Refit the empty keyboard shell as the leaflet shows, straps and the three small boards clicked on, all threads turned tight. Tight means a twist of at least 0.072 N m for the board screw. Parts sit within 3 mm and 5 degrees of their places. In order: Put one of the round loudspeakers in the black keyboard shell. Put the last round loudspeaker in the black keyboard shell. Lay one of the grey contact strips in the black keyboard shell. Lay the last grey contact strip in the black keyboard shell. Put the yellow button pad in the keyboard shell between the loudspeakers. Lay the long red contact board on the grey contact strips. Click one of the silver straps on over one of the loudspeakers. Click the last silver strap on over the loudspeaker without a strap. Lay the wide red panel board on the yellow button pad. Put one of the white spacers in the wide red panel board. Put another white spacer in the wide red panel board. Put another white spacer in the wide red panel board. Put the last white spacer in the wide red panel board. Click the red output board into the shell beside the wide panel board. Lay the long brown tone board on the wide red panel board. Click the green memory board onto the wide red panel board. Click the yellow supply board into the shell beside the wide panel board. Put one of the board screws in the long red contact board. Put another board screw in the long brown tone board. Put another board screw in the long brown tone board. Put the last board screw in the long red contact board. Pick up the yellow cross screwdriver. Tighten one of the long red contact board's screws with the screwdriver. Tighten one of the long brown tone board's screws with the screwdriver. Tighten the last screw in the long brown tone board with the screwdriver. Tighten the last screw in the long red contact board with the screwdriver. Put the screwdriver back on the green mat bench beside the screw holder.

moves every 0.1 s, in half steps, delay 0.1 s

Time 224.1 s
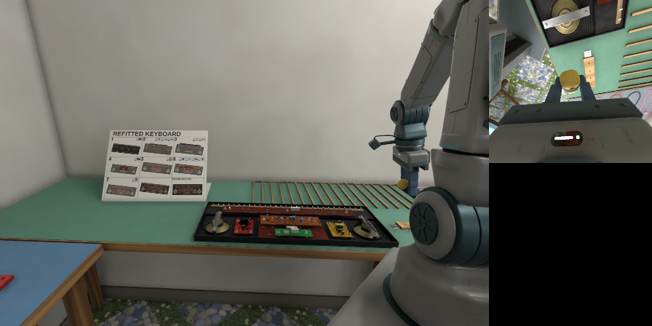C518 R621569409505600498521501598033e590456346

R510428512517498581500
R522446510518498584500
R530468507519500586500
R535502506517500583500
R537540505516500577500
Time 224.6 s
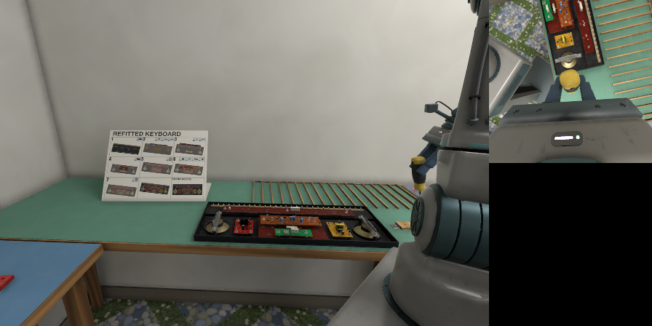C518 R626558411439578512520500598033e605461358

R530566503512500559500
R518570503506500534500
R504554501
R497536499
R499520498
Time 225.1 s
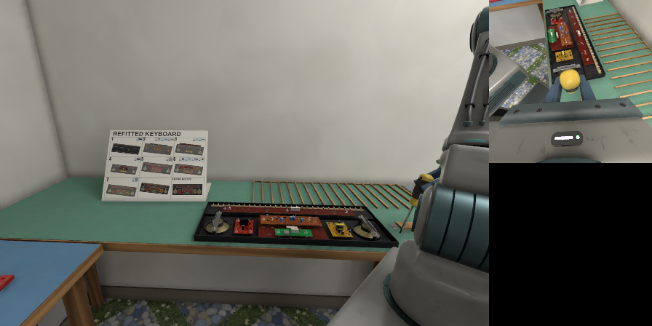C518 R630572411420558516520500598033e623473373

hold
hold
hold
hold
R498508501498500486504
R498508501494500473500
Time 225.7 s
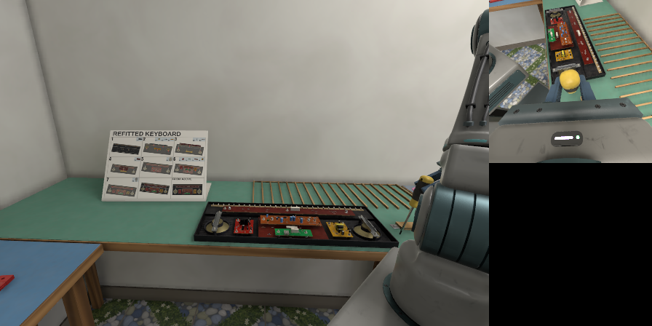C518 R630572411420557517520500598033e622473373

R498510501491502457500
R503512501489502445504
R504514501488502435500
R507516502488500428504
R504516501489500430500
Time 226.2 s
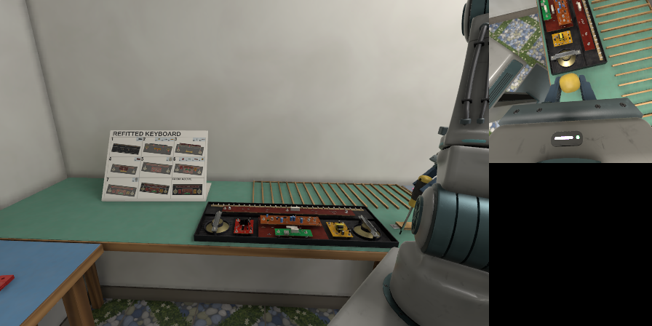C518 R630573411447584510520501598034e606463365

R504514501489502438500
R504514501493502450500
R504514501494502460500
R503510501498500480500
R501508504501500497500
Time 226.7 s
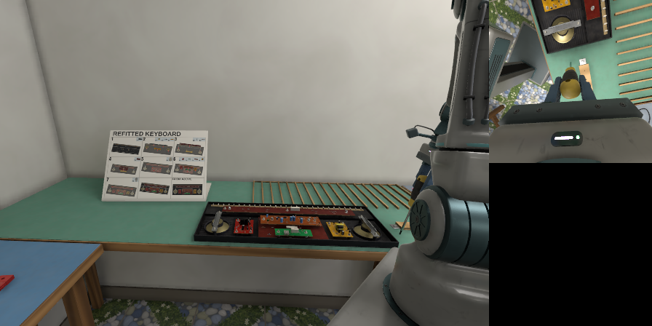C518 R631573410484599503520501598033e595459357

hold
hold
R497506503502500499504
hold
hold
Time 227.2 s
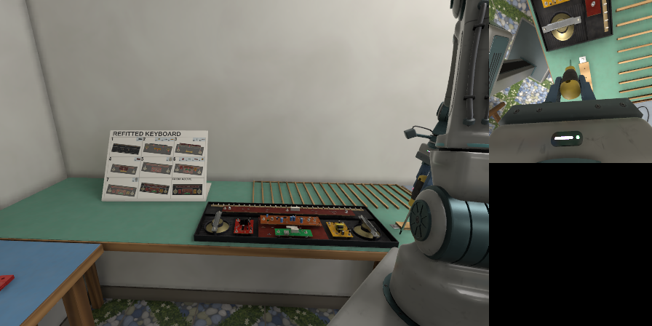C518 R632573410483599503520501598033e596459358

hold
hold
R498482501502502499490
R491456505502500499500
R464428526501490496500
R432422551499476490500
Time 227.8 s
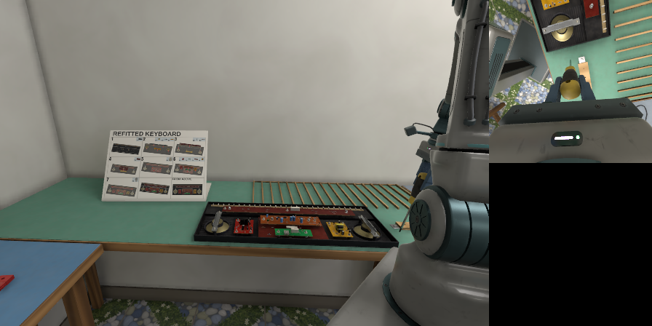C518 R631568411483599503520500598032e593457353

R399442578500464485500
R379472588500458485500
R371498591502456485500
R378512584502460485500
R406524561503470489500
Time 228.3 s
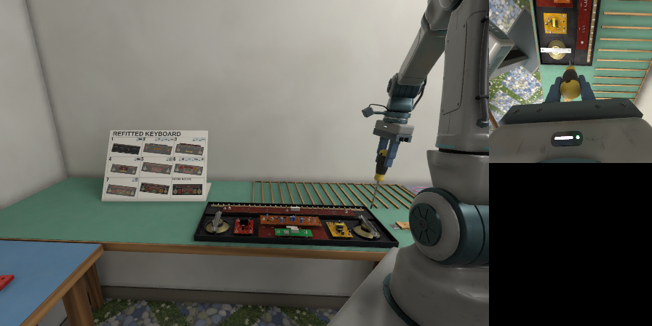C518 R604559431495600499487500599032e586458357

R440532538503480495500
R476524516
hold
R500500500
hold
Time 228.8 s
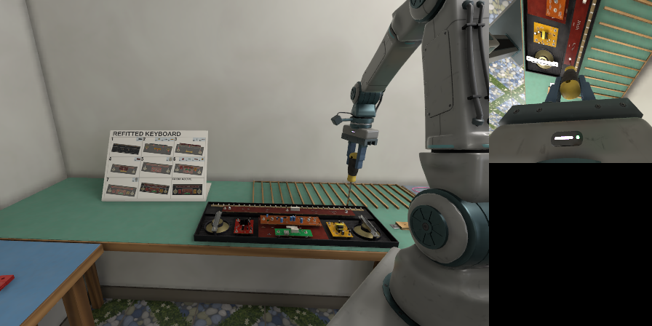C518 R593564438499600500475500597032e583460362

hold
R501506497
R501514497
R499518498
R500516500
R500510500
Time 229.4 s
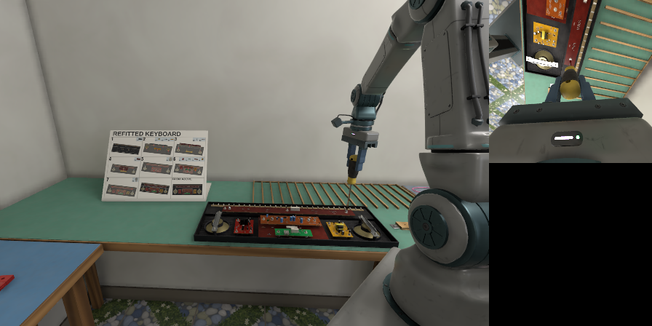C518 R593566438499600500475500597032e583460363

R500506500
hold
hold
R500506500500548500500
R499508498500598500500
R499508498500626500500
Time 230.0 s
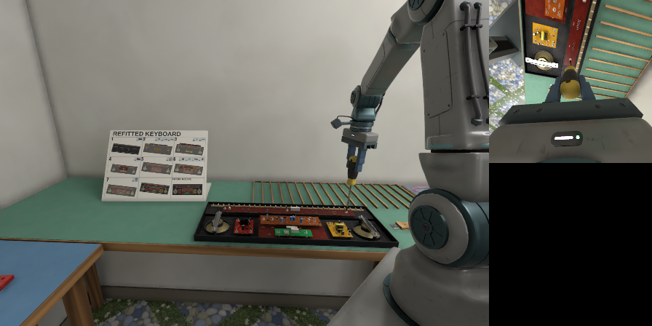C518 R593567438499600500495500600032e582460363

R499506498500628500500
R499506498500630500500
R497506499500630500500
R497506499500628500500
R498506501501628502500
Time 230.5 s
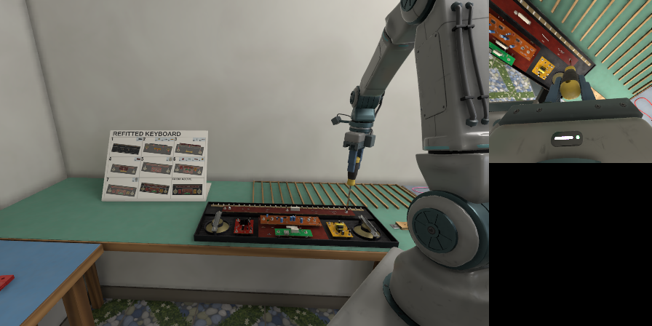C518 R593567437500600501587499549032e578460363

R498506501499630503500
R498506501499630503500
R496506501501630502500e469506508
R496508499501628502500
R496508501498628501500
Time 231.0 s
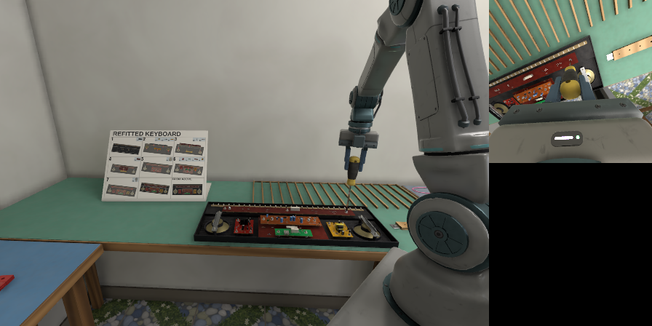C518 R593567438501600501583500444032e572461364

R498508501499628503500
R498508501499630503500
R498508501501630502500
R496508501499630503500
R496508501499628503500
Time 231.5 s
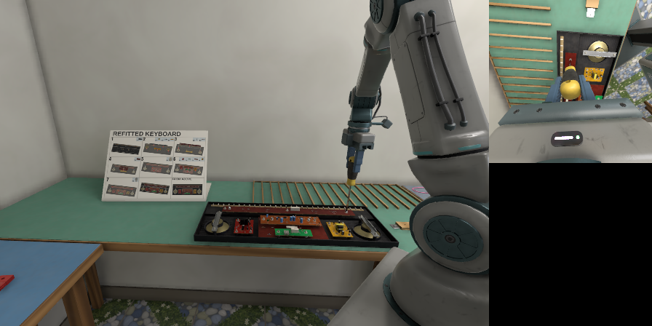C518 R593567438501600500487500401032e565463366

R496508501499628503500
R498510501499630503500e451524517
R498510501499630503500e447528519
R498510501499628503500e445530519
R496510501499628503500
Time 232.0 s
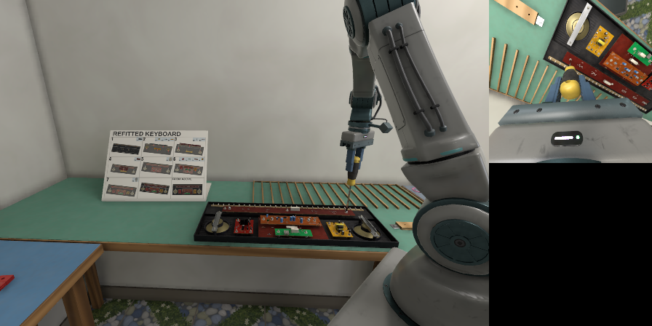C518 R593566438501600499405501468032e553469369

R497508499499622503500
R496500499499580503500
R496490499501526502500
R496488499501458502500
R497490499501408504500
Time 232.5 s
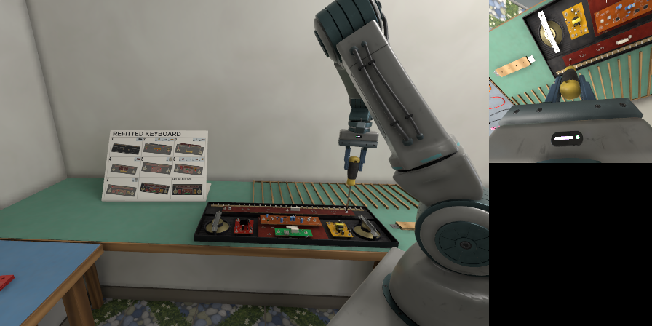C518 R593566438501600500405501531032e548471370

R500498500501380502500
R500500500500376500500
R497498499501374497500
R499498498502374499500
R501498497502374499500
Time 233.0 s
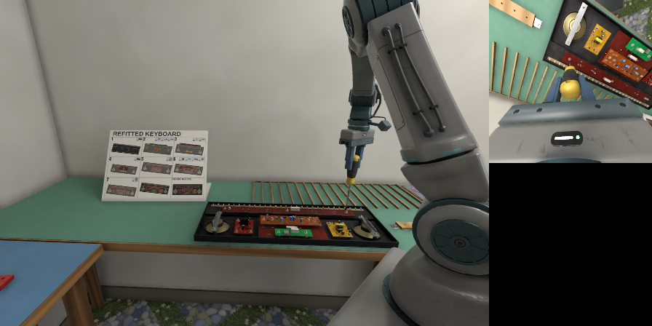C518 R592565438501600499425500434032e560465366

R502500499500374500500
R500498500500374500500
R500498500500374500500
R501500497502374499500
R501500497502374499500
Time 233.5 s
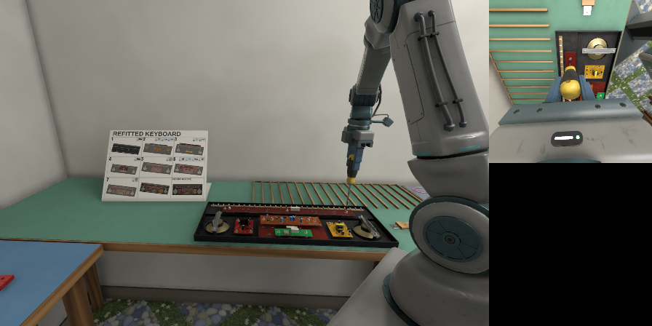C518 R592565438501600500524500403032e570462364

R501500497501374497500
R502498499499374498500
R502498499499374498500
R502498499500376500500
R502500499500374500500
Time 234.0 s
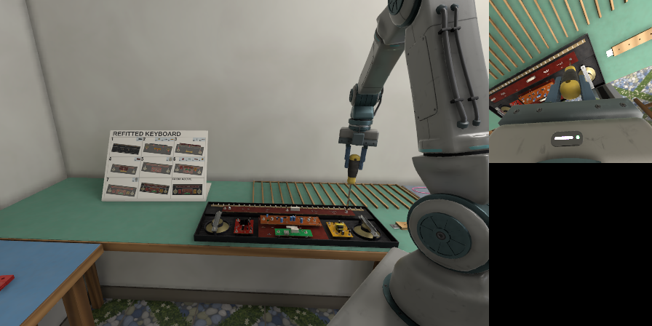C518 R593565438501600501597499477032e576460362

R502500499500374500500
R503500501501374497500
R501498502501374497500
R500498500499374498500
R501498502500382500500
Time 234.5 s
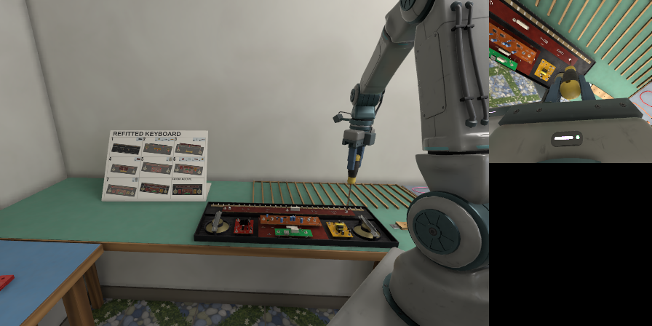C518 R593565438500600501565499576032e580460362

R503500501500422500500
hold
R498500501500494500500
hold
hold
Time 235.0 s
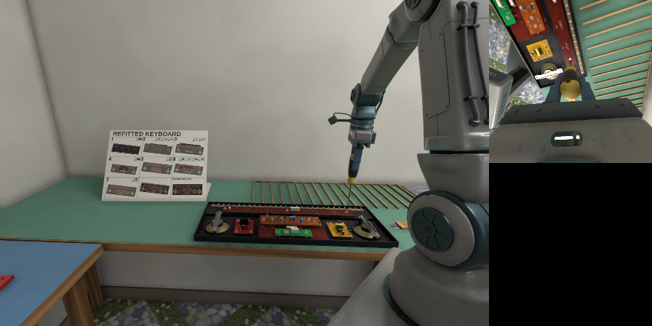C518 R593565438500600501525499597032e581460362

R499510498
R499518498500508500500
R499516498500548500500
R500508500500592500500
R497506499500620500500
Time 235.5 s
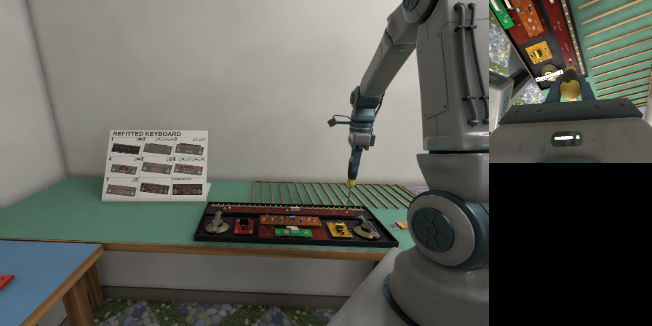C518 R593567438500600501544499590032e580460363

R497506499499626503500
R497506499499628503500
R497506499501626502500
R497506499499626503500e473504506
R497508499499628503500
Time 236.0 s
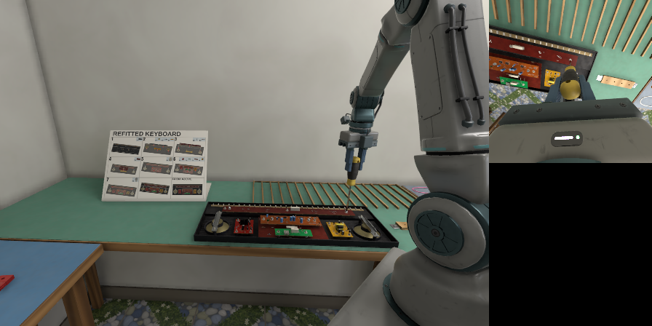C518 R593567437501600501600499504032e575461364

R496508501499628503500
R496508499498628501500
R496508501499626503500
R496508501499626503500
R496508501499628503500
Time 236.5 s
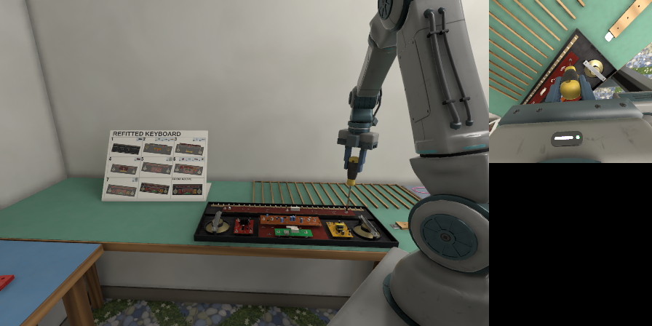C518 R593567438501600500549500413032e569462365

R496508499499628503500
R496508499499628503500
R496510501499626503500e454518514
R496510501499626503500e449522518
R496510501499626503500e449524518
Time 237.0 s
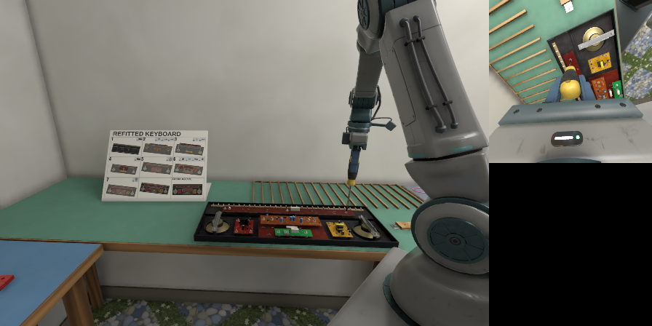C518 R593567438501600500446500416032e559466368

R496510499499628503500e449528518
R497510499499628503500e447532519
R496510499499628503500
R496508499499618503500
R496500499499578503500
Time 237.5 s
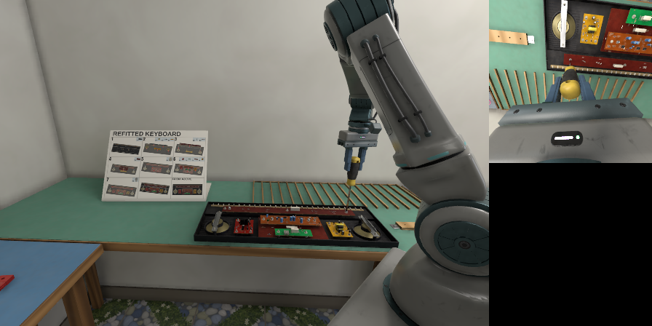C518 R593567438501600500400501510032e546473372

R496490499499526503500
R497488499501458504500
R497492499501408504500
R501498497501380502500
R498500501500376500500
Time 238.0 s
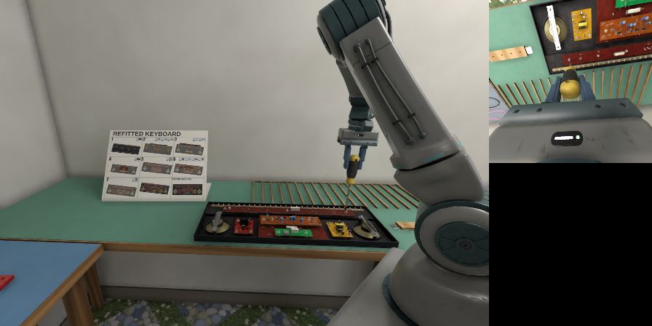C518 R593565438500600500400500492032e551469369

R498498501502374499500
R499498498502374499500
R499498498502374499500
R499500498502374499500
R499500498502374499500
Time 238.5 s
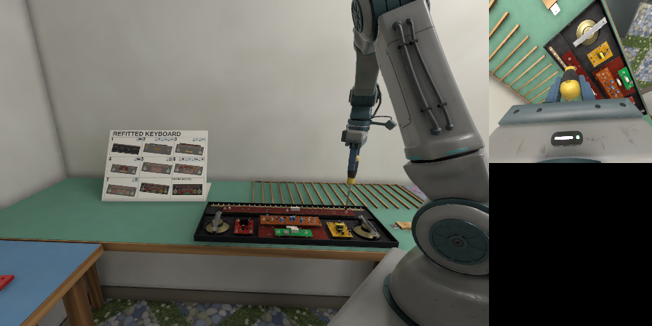C518 R592565438501600500462500408032e563464365

R501498497502376499500
R501498497500376500500
R502498499499374498500
R502500499499374498500
R502498499502374499500
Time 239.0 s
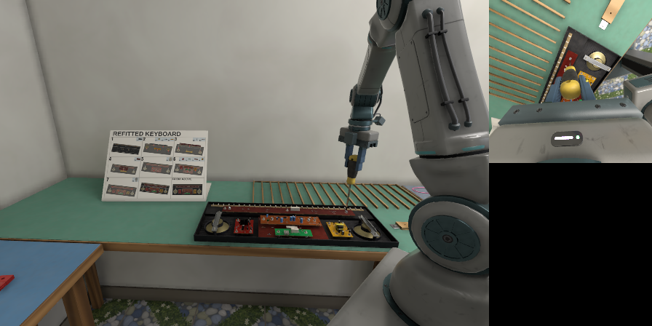C518 R592565438501600500564499423032e572461363

R502498499500374500500
R502500499500374500500
R500500500499374498500
R502500499502374499500
R502498499502374499500
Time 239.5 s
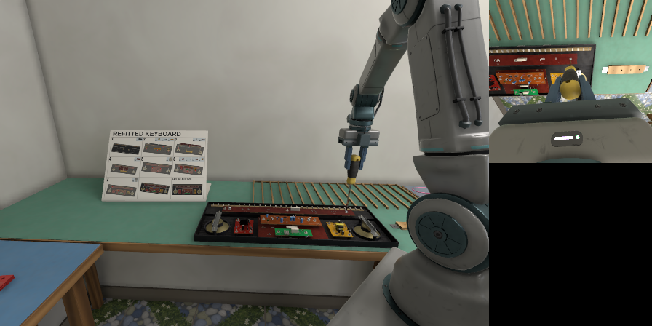C518 R592565437500600500598500522032e577460362

R503500501500374500500
R501500502499374498500
R503500501499382498500
R500498500502422499500
hold
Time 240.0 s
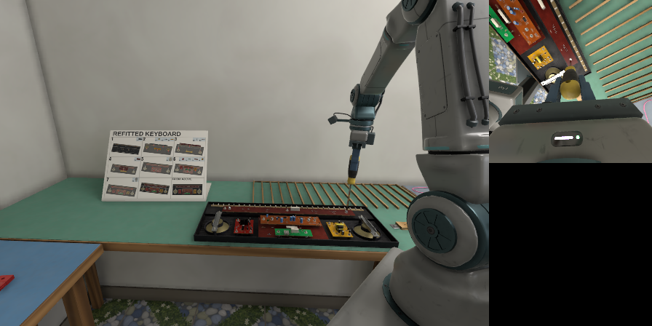C518 R593565438500600500530500596032e581460362

R500498500500494500500
hold
hold
R500510500
R500520500500508500500
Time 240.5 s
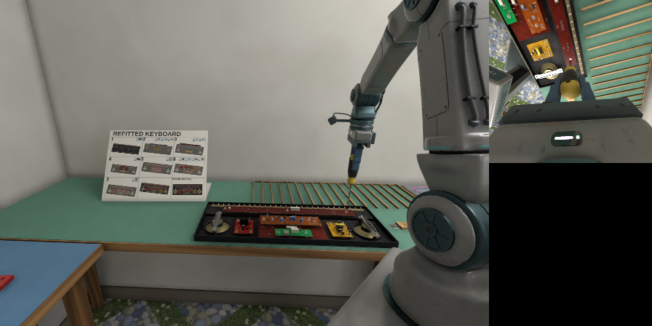C518 R593565438500600500523500597032e581460363

R500518500500548500500
R500508500500592500500
R499506498500620500500
R499506498498628501500
R499508498499628503500
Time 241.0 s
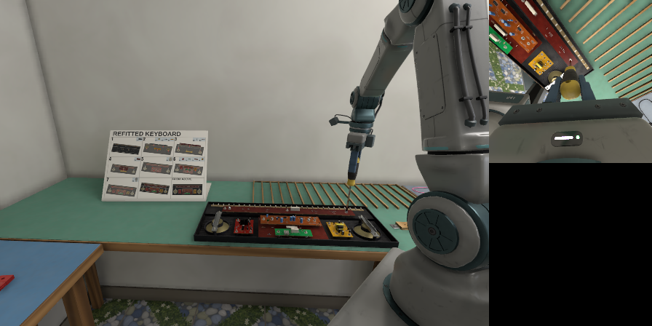C518 R593567438500600501576500565032e578461364

R497508499501628502500e473504506
R496508499498628501500
R496508499498628501500
R498508501499628503500
R497508499499628503500
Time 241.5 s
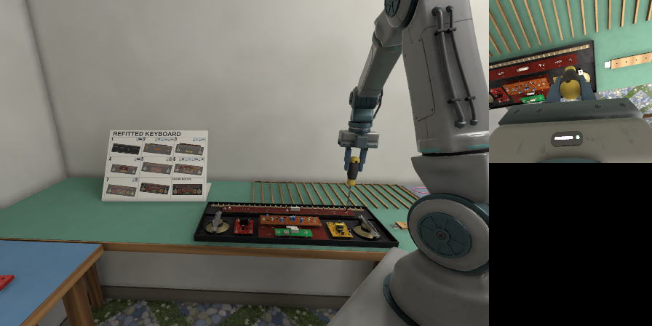C518 R593567438501600501592499462032e572461364

R496508501498628501500
R496508501498626501500
R496508501499628503500e460514513
R498510501499628503500
R496510499498628501500
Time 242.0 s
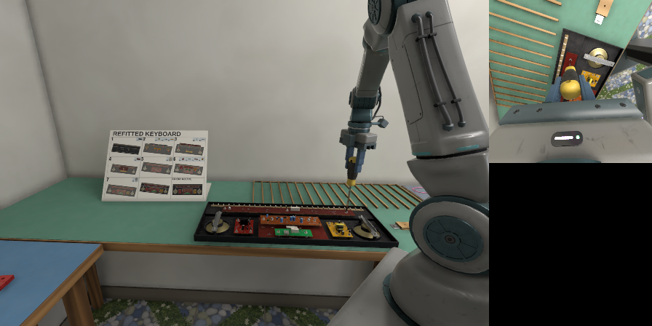C518 R593567438501600500508500400032e564464367

R496510499498628501500
R496510499499628503500
R496510501499628503500
R496510501499626503500
R496510501499626503500e441538525
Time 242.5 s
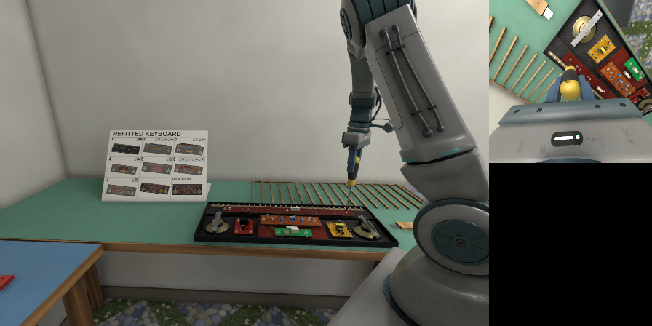C518 R593567438501600499415501447032e552469370

R496512499499628503500
R496510499499620503500
R496500499499580503500
R496492499499526503500
R496490499499458503500
